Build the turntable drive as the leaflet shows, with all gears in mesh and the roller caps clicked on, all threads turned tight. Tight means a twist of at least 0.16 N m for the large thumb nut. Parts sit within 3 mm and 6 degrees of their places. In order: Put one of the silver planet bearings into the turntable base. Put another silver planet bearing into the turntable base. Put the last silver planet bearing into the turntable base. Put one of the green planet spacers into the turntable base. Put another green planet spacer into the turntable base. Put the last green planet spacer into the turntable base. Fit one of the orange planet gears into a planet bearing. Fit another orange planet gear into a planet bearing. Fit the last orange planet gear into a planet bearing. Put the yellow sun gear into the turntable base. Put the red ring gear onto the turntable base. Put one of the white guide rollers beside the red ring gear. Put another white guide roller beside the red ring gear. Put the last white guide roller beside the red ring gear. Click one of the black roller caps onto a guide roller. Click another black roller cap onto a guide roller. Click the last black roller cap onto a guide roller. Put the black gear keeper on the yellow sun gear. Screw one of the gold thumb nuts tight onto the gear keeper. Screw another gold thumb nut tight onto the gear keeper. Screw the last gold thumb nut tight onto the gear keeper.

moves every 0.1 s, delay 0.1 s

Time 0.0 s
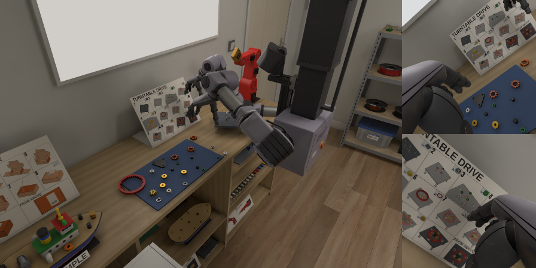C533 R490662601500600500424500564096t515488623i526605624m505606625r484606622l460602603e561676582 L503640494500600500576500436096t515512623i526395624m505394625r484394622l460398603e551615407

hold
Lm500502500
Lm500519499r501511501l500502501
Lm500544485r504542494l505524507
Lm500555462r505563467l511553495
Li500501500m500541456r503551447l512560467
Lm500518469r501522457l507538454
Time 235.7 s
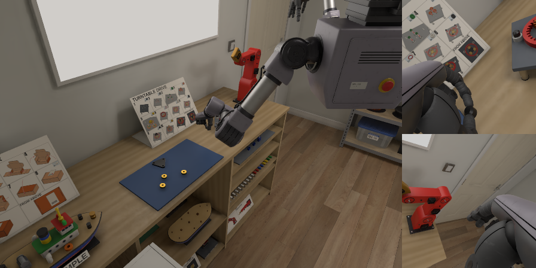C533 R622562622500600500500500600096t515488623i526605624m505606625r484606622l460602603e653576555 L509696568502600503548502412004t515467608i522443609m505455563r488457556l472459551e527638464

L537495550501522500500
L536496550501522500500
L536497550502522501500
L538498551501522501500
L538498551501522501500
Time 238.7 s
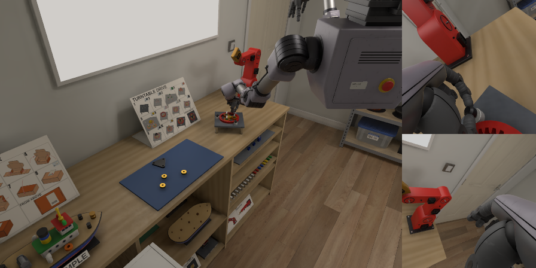C533 R622562622500600500500500600096t515488623i526605624m505606625r484606622l460602603e653576555 L554704628503600506460506409003t515467608i522443609m505455563r488457556l472459551e562633530

L500505499
L500505499
L501506499
L501507498
L501508498
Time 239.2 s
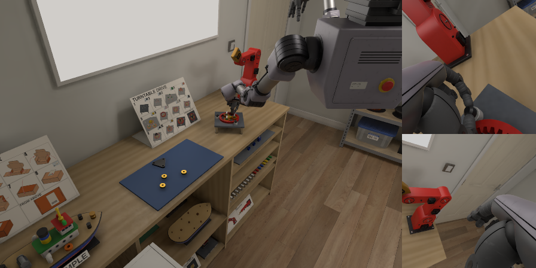C533 R622562622500600500500500600096t515488623i526605624m505606625r484606622l460602603e653576555 L554705628503600506460507409003t515467608i522443609m505455563r488457556l472459551e562633531

L501508497
L501509497
hold
L501500499500500500500
Lt502485495i499513494
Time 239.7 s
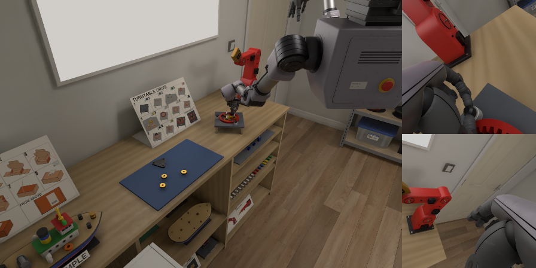C533 R622562622500600500500500600096t515488623i526605624m505606625r484606622l460602603e653576555 L554706628502600506460507409004t515468607i522444608m505455563r488457556l472459551e562632531

hold
hold
hold
hold
L501502499499500500500t502489495i499510494
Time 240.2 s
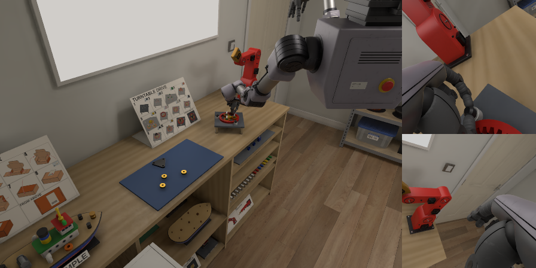C533 R622562622500600500500500600096t515488623i526605624m505606625r484606622l460602603e653576555 L554705628502600506460507409004t514468608i522444609m505455563r488457556l472459551e562633531

Lt501496498i500504498
Lt500501500i500499500
hold
L500501499t501501500i500499500
Lt501501500i500499500
Lt500503500i500497500
Lt501506501i501493500m500501503r500501503l500501502
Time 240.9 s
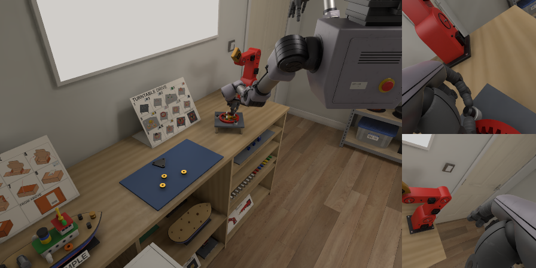C533 R622562622500600500500500600096t515488623i526605624m505606625r484606622l460602603e653576555 L554706628503600505460506409007t514470608i522441609m505455563r488457556l472459551e562633531

Lt501504501i501493500m500501506r500501505l501502505
Lt501501500i500496500r500501505l501502506
L500498500m500500506r500501505l500502505
L500487500i500501500m500500506r500501505l500501503
L500475500t500499500r500501504l500500502
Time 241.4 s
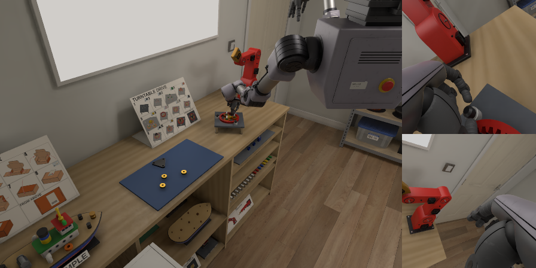C533 R622562622500600500500500600096t515488623i526605624m505606625r484606622l460602603e653576555 L554705628502600505460506409013t515473608i523435609m505456570r489459563l473462558e562633531

L500471500498500501500m500500503
L500473500496500502500l500500501
L501479501496500501500
L501485501497500501500
L500492501
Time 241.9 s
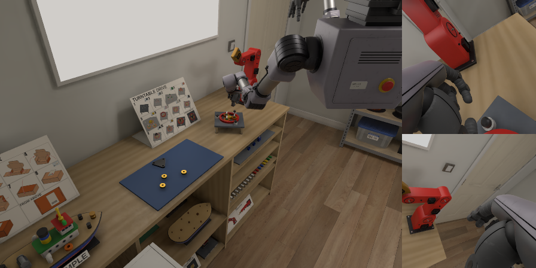C533 R622562622500600500500500600096t515488623i526605624m505606625r484606622l460602603e653576555 L554692628500600501460501408012t515472608i522436609m505456574r489460566l473462559e562635529

L500497500
hold
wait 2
Lt500502504i500495506m500500504
Lt499513513i501483515m500495523
Lt500526516i503469515m500472544
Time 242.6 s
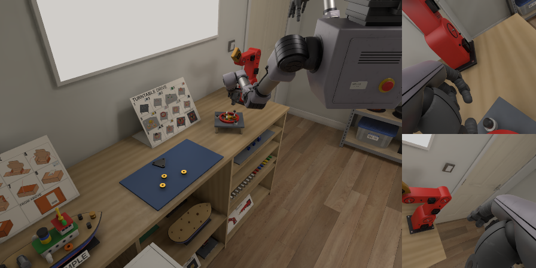C533 R622562622500600500500500600096t515488623i526605624m505606625r484606622l460602603e653576555 L554690628500600500460500408013t515473609i523434611m505456575r489460566l473462560e562634529

Lt500532511i503469508m500446544
Lt501527502i502477500m500449526
Lm500464506
Lm500484500
hold
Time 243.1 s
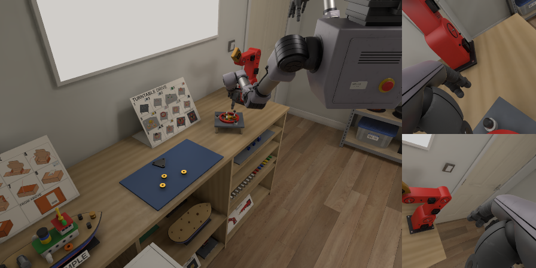C533 R622562622500600500500500600096t515488623i526605624m505606625r484606622l460602603e653576555 L554690628500600500460500408096t515510624i526395625m505401626r489460566l473462560e562634529

hold
L493500492500496500500t500491502i500503501m500505500
L484499483500491500500t500489502i499507501m500509500
L472500471499485500500i499510501m500512500
L463500463500481500500t500495500m500505500
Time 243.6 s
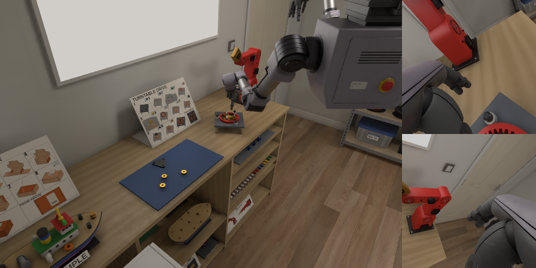C533 R622562622500600500500500600096t515488623i526605624m505606625r484606622l460602603e653576555 L551690625500600500466500406092t515505624i526398625m505399625r489460566l473462560e560637525

L459501458500478500500t500497500i500504500m500504500
L456501455500476500500t499500500i500501500m500501500
L456501455500476500500t500493501i500504501m500505500r500500499l500500499
L456502455500476500500t500499500i500501500m500501500r500501500l500501500
L456503455500476500500t500498500m500501500l500501500
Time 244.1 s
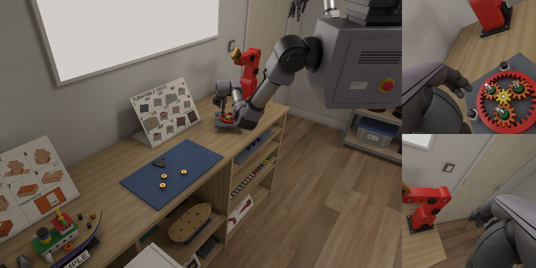C533 R622562622500600500500500600096t515488623i526605624m505606625r484606622l460602603e653576555 L529690603500600500506500400078t515499625i525406626m505407625r489460566l473462559e547645499

L456504456500476500500t500490500i500505500m500505500r500500499l500500499
L457506456500476500500t500501500i500501500m500500499r500500501l500499500
L457507456499477500500m500499500r500500501
L456509456500476500500t500507499r500500501
L457510457500476500500
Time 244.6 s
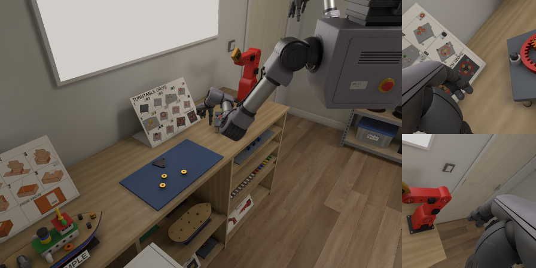C533 R622562622500600500500500600096t515488623i526605624m505606625r484606622l460602603e653576555 L505692579500600500548500412072t515496625i525409626m505409625r489460566l473462559e530641476

L458512456500477500500
L458512457500477501500
L457513456500476501500
L457514456500476500500
L458513457500477500500
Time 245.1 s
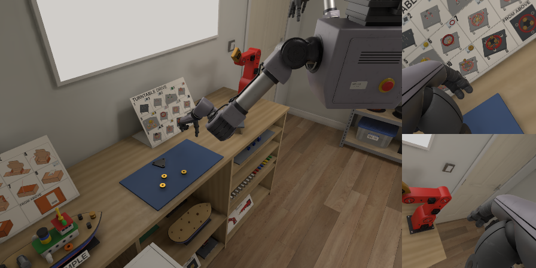C533 R622562622500600500500500600096t515488623i526605624m505606625r484606622l460602603e653576555 L482699555499600500581501441076t515499624i525408626m505408625r489460566l473462559e517629462

L458513457500477500500
L458513457500477501500
L458512457500477501500
L460512459500477500500
L462511461499479500500
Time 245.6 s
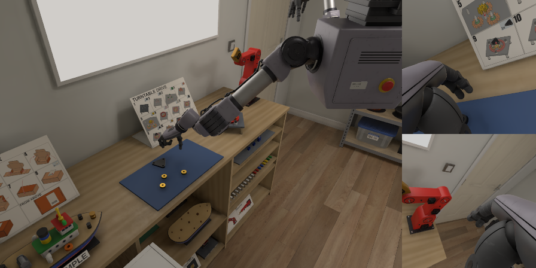C533 R622562622500600500500500600096t515488623i526605624m505606625r484606622l460602603e653576555 L459706532499600501598501481076t515499624i525408626m505408625r489460566l473462559e511621458

L471509470499484501500
L480506480500489501500
L490503490500494500500
hold
L500500500
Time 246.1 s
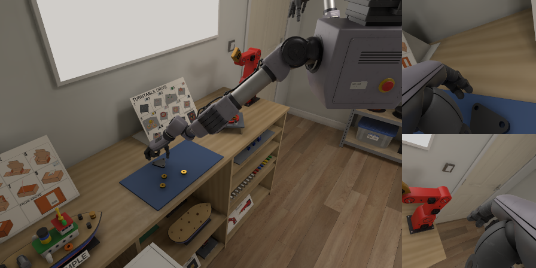C533 R622562622500600500500500600096t515488623i526605624m505606625r484606622l460602603e653576555 L445710518499600500600501507076t515499624i525408626m505408625r489460566l473462559e510621459

hold
hold
hold
L500506500
L499513500
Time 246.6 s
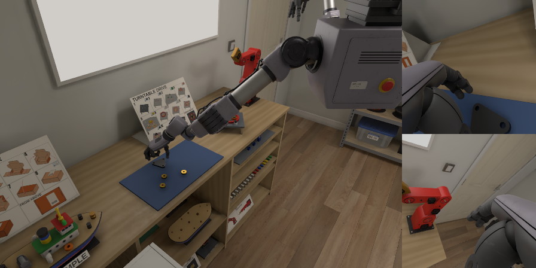C533 R622562622500600500500500600096t515488623i526605624m505606625r484606622l460602603e653576555 L445710518499600500600501507076t515499624i525408626m505408625r489460566l473462559e510621459

L500516500
L500515500t500498500m500501500
L500511500500500501500t500497500
L500507500t500492501i500502500m500503500r500500498l500500499
L500505500t500497500r500499500l500501500
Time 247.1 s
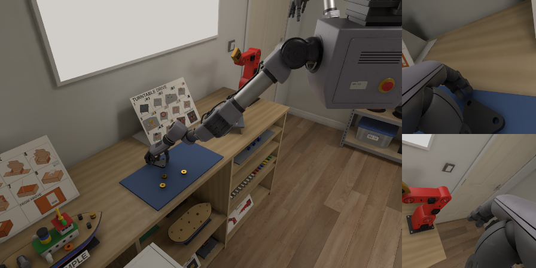C533 R622562622500600500500500600096t515488623i526605624m505606625r484606622l460602603e653576555 L445717518499600500600501507074t515497624i525408626m505408625r489460566l473462559e515627464

L500503500t500495500i500505500m500506500r500500501
Lt500493500i499507500m500508500r500500501l500500501
Lt501495500i499509500m500505500
Lt501495500i500503500m500505500
Lt501499500i500504500m500504500
